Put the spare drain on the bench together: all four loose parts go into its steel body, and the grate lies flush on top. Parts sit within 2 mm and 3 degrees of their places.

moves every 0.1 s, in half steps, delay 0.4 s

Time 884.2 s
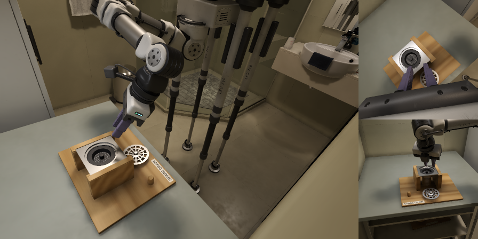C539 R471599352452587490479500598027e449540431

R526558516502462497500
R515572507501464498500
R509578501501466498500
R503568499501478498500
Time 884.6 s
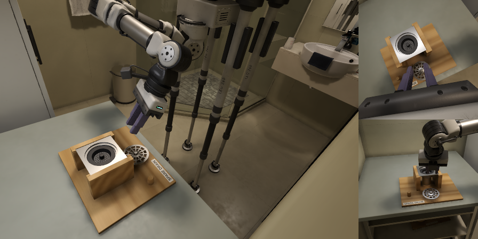C539 R481604359459588478451499587027e444543439

R500550500501490498500
R500526500
hold
hold
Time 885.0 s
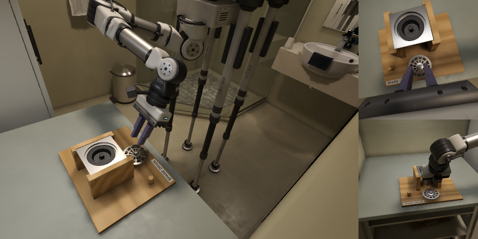C539 R483617360465589470434499575027e441549441

hold
R494508494498500499500
R487518490
R487526490498500499500
R493526496
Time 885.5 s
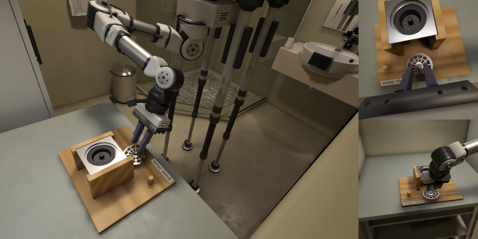C539 R483622360466589470432499573027e440553441

R498524499
R500520500
hold
hold
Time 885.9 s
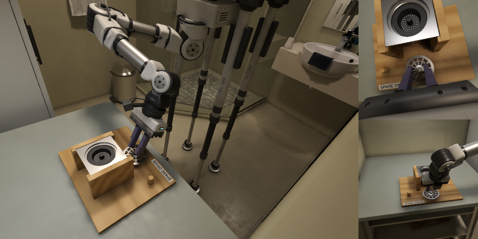C539 R481627358467589469432501574027e439556441

R500500500
hold
hold
R500500500500500500480
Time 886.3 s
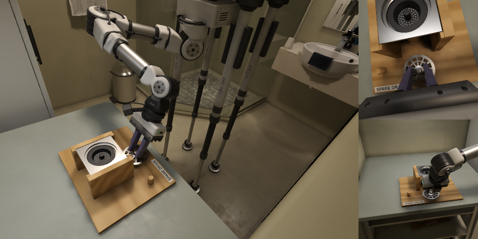C539 R481629358467589469432501573027e439557440

hold
hold
hold
hold
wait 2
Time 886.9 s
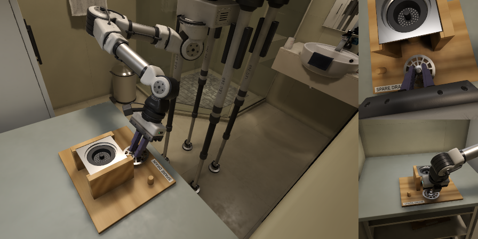C539 R481629358467589469432501573013e439557440

hold
R502482501
R503462502
R509438508
R515422514
R518410516
R511410509
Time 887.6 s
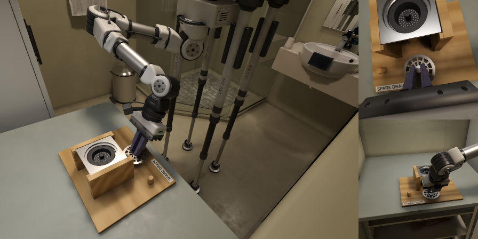C539 R481627358467589469432501573013e439557441

R482438484
R449468457
R429492440
R425500438
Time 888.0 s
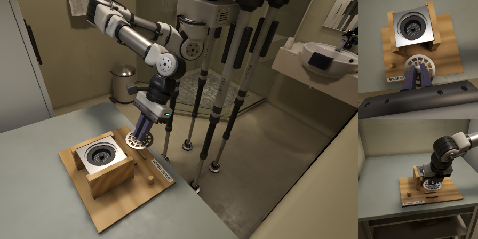C539 R484609361467589468432501573013e440547444

R429502440
R433502445
R447502456
R464502471
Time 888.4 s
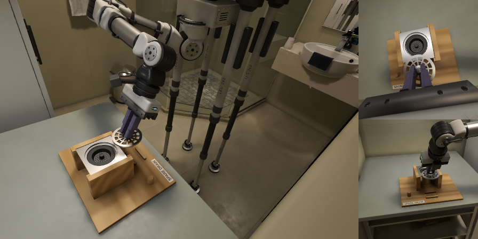C539 R474605352467589469432501573013e440547444

R483500485
R494500494500500500500
hold
hold
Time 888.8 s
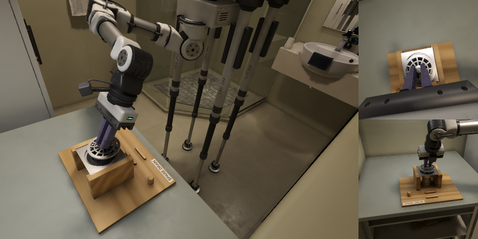C539 R462606342467589469432501573013e440550442

R503508502506500494500
R505516503511500486500
R503518502513500487500
R500514500508500491500
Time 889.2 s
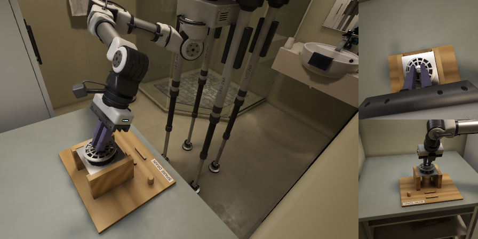C539 R460606341467589469432501573013e440550441

R498510499505500496500
R498508499
R497506498500500500500
R498502496496500502500
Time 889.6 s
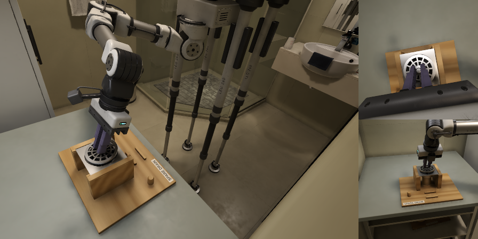C539 R461609341474593475432501573013e440553439

R498502499494500506500
R500504500491500511500
R502506501488500512500
R502506501489500510500
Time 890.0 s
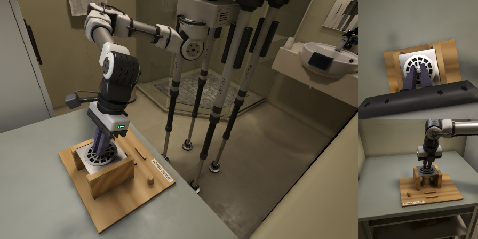C539 R460610341475594476432501573013e440554439

R502504501494500506500
hold
hold
hold
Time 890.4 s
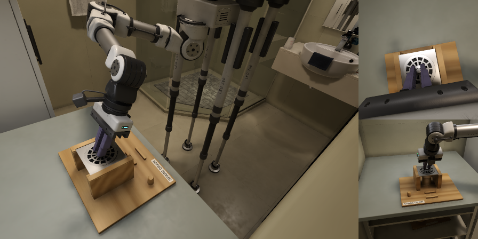C539 R461611341469590469432501573013e440553440

R500502500500500500510
hold
hold
hold
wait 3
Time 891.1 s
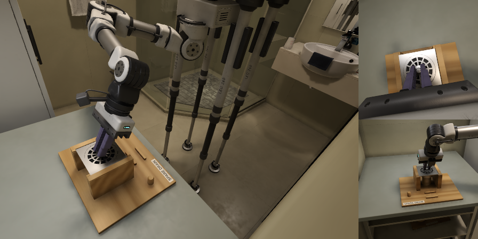C539 R461611341467589468432501573014e440553441

hold
R500482500
R503462502500500500540
R515442514500500500540
R530432528500500500540
R543428540500500500540e502478515
R552430548502500501540e497496512
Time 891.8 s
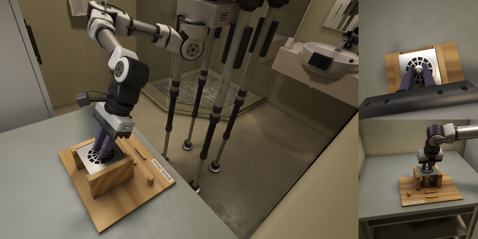C539 R461611341467589468432501573023e440553441

R551436550502500501540
R549442546500500500540
R537454535500500500539
R526470523
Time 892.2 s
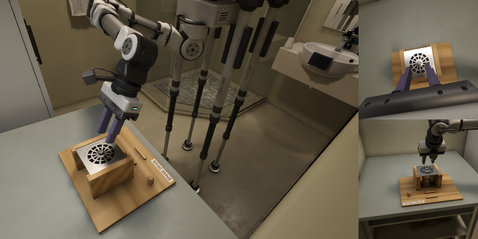C539 R467596347467589468432501573050e440547444

R513486510
hold
hold
hold
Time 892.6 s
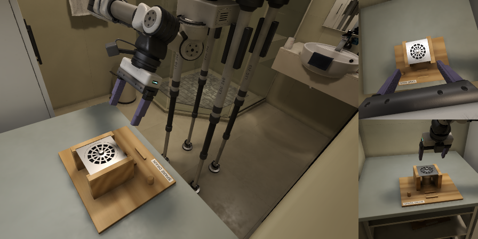C539 R476586355467589468432501573100e441543446

hold
hold
hold
hold
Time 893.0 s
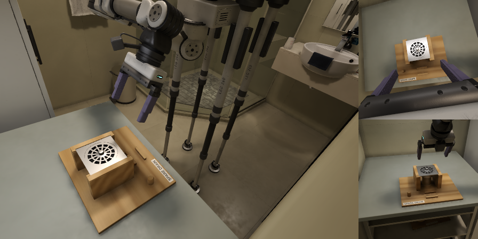C539 R477584356467589468432501573110e442542446

hold
hold
hold
hold
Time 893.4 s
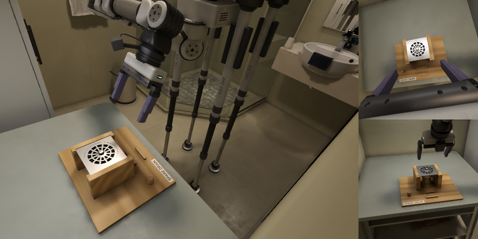C539 R477584356467589468432501573110e442542446

hold
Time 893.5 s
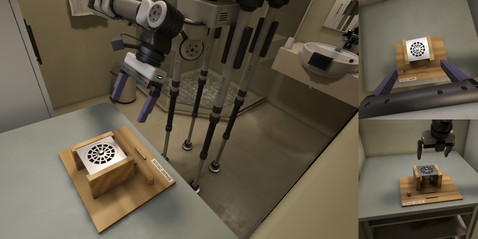C539 R477584356467589468432501573110e442542446

hold
hold
hold
hold
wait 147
done
